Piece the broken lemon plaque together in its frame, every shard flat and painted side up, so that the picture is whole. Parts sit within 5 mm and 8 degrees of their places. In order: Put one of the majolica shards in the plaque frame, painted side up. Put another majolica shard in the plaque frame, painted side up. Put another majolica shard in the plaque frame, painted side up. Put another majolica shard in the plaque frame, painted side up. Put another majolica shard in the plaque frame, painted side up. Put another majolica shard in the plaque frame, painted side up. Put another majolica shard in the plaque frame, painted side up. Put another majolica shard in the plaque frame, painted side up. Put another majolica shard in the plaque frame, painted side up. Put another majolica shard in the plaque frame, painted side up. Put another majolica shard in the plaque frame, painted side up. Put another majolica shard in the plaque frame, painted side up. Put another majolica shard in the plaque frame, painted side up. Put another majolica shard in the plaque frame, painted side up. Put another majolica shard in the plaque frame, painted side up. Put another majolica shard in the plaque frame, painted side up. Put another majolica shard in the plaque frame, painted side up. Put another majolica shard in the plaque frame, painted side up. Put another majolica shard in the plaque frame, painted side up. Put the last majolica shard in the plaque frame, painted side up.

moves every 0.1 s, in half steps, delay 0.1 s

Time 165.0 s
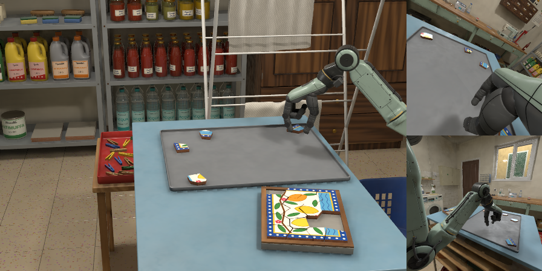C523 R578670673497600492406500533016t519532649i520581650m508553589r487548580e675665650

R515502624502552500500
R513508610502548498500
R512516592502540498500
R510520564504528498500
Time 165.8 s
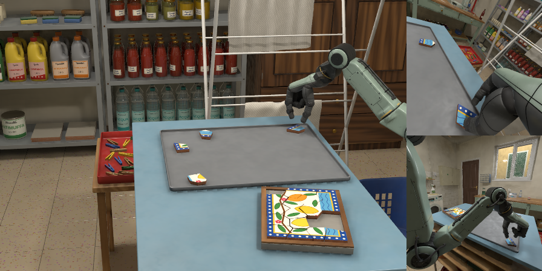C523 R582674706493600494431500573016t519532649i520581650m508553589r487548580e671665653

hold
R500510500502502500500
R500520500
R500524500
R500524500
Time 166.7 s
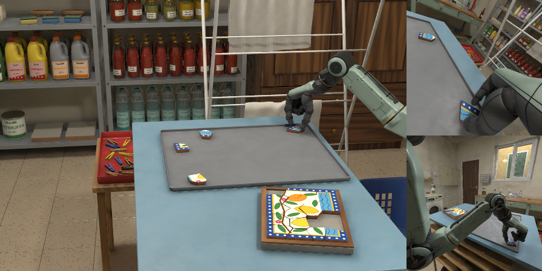C523 R582680706493600495432499573016t519532649i520581650m508553589r487548580e674665651

R500504500t500505500i500495500
Rt500505500i500495500
Rt500506500i500495500
Rt500506500i500499500
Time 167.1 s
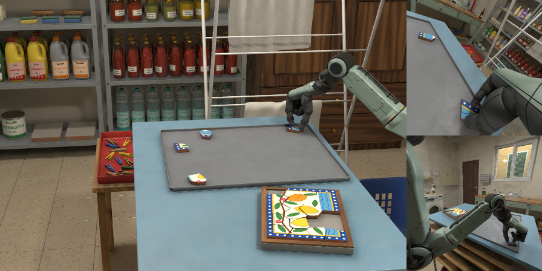C523 R582680706493600495432499573008t519537649i521576650m508553589r487548580e674665650

Rt501505498i501495498
Rt501511496i502488496m500500497r500500497
Rt502517494i503481494m500499496r500500496
Rt502520494i503480494m500500496
R502502498m500500496r500500496
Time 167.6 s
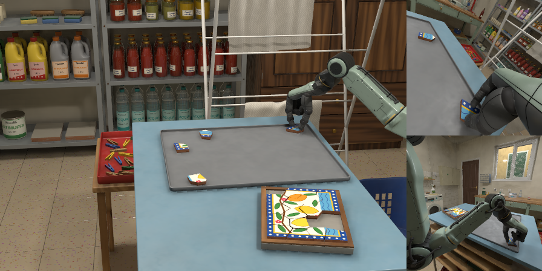C523 R582680706493600495432499573007t519538649i521576650m508552586r487548577e674665650

R502488498m500500496
R500474498500498498500m500500496r500500497
R492468492500492500500m500500496r500501497
R483476478500480500500
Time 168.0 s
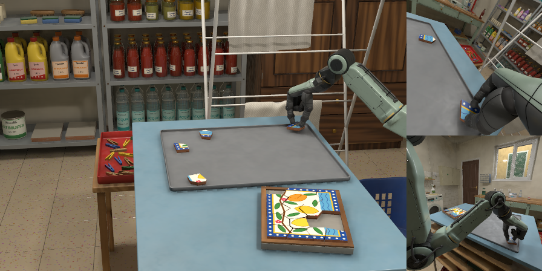C523 R582677706493600495431499572007t519538649i521576651m508553581r487548573e673665651

R469486457500462500500m500500497r500501497
R454494437500444500500m500500497r500501497
R442500419500426500500
R432500406498414500500m500501498r500501498
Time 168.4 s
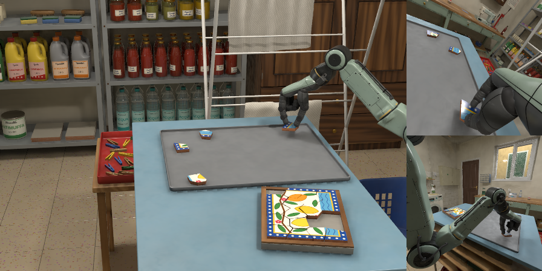C523 R575674694496600494411499545007t519538649i521576651m508553577r487550569e669665653

R427500398498410500500
R427500398498410500500
R427500398498408500500
R427498398496408500500
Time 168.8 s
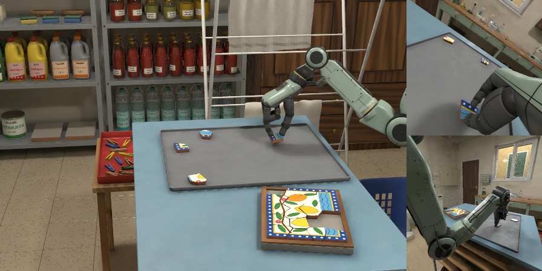C523 R559675672502600493402501479008t519538649i521576651m508554576r487551568e657664658

R429498398496410500500
R431498402498412500500
R436498408498420502500
R440498416496426502500
